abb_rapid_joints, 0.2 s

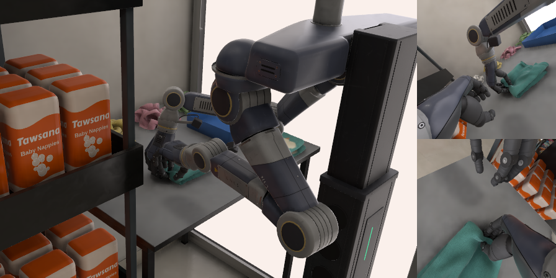R joints -15 44 -36 61 38 -88 -52, 452 84 817, 5 -34 -94, -15 93 -34, 3, tips 16 41 122, 21 58 125, 4 60 124, -13 56 122, -28 58 109. L joints -7 -44 3 136 10 -30 -10, 342 162 902, 42 -7 -91, -89 16 -42, 31, tips 15 -24 125, 21 -70 126, 4 -70 125, -12 -71 122, -28 -73 109. Torso joints 592. Base. Camera -515 927 1560, 62 -65 -44, -70 -71 6
T_ROB_R: MoveAbsJ [-15.2,44.5,-36.1,61.2,38.0,-88.2,-51.5], vmax, fine, tool0;
T_ROB_R: g_MoveTo 2.8;
T_ROB_R: Set_thumb [16.3,41.4,122.1];
T_ROB_R: Set_index [21.3,58.5,124.5];
T_ROB_R: Set_middle [3.6,59.9,124.4];
T_ROB_R: Set_ring [-12.7,56.3,121.7];
T_ROB_R: Set_little [-27.9,57.8,109.3];
T_ROB_L: MoveAbsJ [-7.1,-44.2,2.8,136.2,10.4,-30.3,-9.5], vmax, fine, tool0;
T_ROB_L: g_MoveTo 30.8;
T_ROB_L: Set_thumb [14.7,-24.3,124.6];
T_ROB_L: Set_index [21.0,-70.0,125.6];
T_ROB_L: Set_middle [4.2,-70.2,125.3];
T_ROB_L: Set_ring [-12.4,-70.7,122.0];
T_ROB_L: Set_little [-27.6,-72.7,109.3];
Set_torso [592.2];
Set_base [0.0,0.0,0.0];

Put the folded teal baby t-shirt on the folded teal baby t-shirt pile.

T_ROB_R: MoveAbsJ [-12.4,44.8,-36.3,65.5,40.9,-90.4,-51.2], vmax, fine, tool0;
T_ROB_R: g_MoveTo 0.0;
T_ROB_R: Set_thumb [16.3,50.3,118.9];
T_ROB_R: Set_index [20.9,51.7,122.2];
T_ROB_R: Set_middle [4.6,55.9,123.4];
T_ROB_R: Set_ring [-12.6,55.7,121.1];
T_ROB_R: Set_little [-27.9,56.8,109.3];
T_ROB_L: MoveAbsJ [-7.1,-44.2,2.8,136.3,10.4,-30.4,-9.5], vmax, fine, tool0;
T_ROB_L: g_MoveTo 31.2;
T_ROB_L: Set_thumb [14.9,-24.8,124.9];
T_ROB_L: Set_index [20.9,-70.3,125.6];
T_ROB_L: Set_middle [4.3,-70.2,125.2];
T_ROB_L: Set_ring [-12.4,-70.8,121.9];
T_ROB_L: Set_little [-27.6,-72.9,109.3];
Set_base [-0.1,0.0,0.0];
